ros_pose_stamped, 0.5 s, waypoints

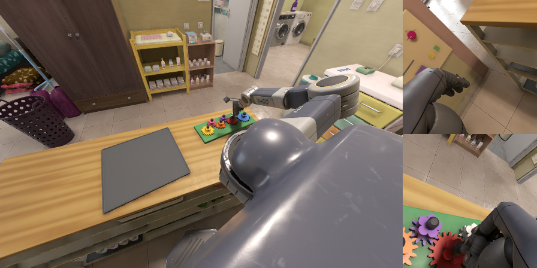R 348 -692 879, 0 0 -100, 66 -75 0, 0, tips 21 44 81, 17 47 124, 6 43 75, -10 40 66, -22 39 60. L 331 410 876, 0 0 -100, -87 -50 0, 96, tips 15 12 123, 21 -106 124, 4 -106 125, -13 -107 122, -28 -104 102. Base. Head -50 48. Camera 83 -61 1421, 43 -51 -74, -76 -65 0
right_pose: {position: {x: 0.3479, y: -0.6919, z: 0.8792}, orientation: {x: 0.935, y: 0.354, z: 0.001, w: 0.001}}
right_gripper: {position: 0.0000}
right_thumb: {thumb_x: 0.0211, thumb_y: 0.0437, thumb_z: 0.0806}
right_index: {index_x: 0.0173, index_y: 0.0469, index_z: 0.1242}
right_middle: {middle_x: 0.0060, middle_y: 0.0434, middle_z: 0.0747}
right_ring: {ring_x: -0.0101, ring_y: 0.0400, ring_z: 0.0659}
right_little: {little_x: -0.0220, little_y: 0.0392, little_z: 0.0598}
left_pose: {position: {x: 0.3312, y: 0.4097, z: 0.8756}, orientation: {x: -0.866, y: 0.499, z: 0.002, w: 0.001}}
left_gripper: {position: 0.0960}
left_thumb: {thumb_x: 0.0151, thumb_y: 0.0120, thumb_z: 0.1231}
left_index: {index_x: 0.0211, index_y: -0.1057, index_z: 0.1242}
left_middle: {middle_x: 0.0040, middle_y: -0.1062, middle_z: 0.1253}
left_ring: {ring_x: -0.0125, ring_y: -0.1069, ring_z: 0.1215}
left_little: {little_x: -0.0281, little_y: -0.1044, little_z: 0.1022}
base: {forward: 0.0000, left: 0.0000, turn_left: 0.000}
head: {pan: -0.865, tilt: 0.835}

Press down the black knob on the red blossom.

right_pose: {position: {x: 0.3463, y: -0.6897, z: 0.8569}, orientation: {x: 0.935, y: 0.354, z: 0.000, w: 0.000}}
right_thumb: {thumb_x: 0.0217, thumb_y: 0.0446, thumb_z: 0.0804}
right_index: {index_x: 0.0167, index_y: 0.0493, index_z: 0.1250}
right_middle: {middle_x: 0.0059, middle_y: 0.0435, middle_z: 0.0746}
right_ring: {ring_x: -0.0100, ring_y: 0.0400, ring_z: 0.0658}
right_little: {little_x: -0.0221, little_y: 0.0386, little_z: 0.0598}
left_pose: {position: {x: 0.3305, y: 0.4109, z: 0.8752}, orientation: {x: -0.866, y: 0.499, z: 0.002, w: 0.001}}
base: {forward: 0.0000, left: 0.0001, turn_left: 0.000}
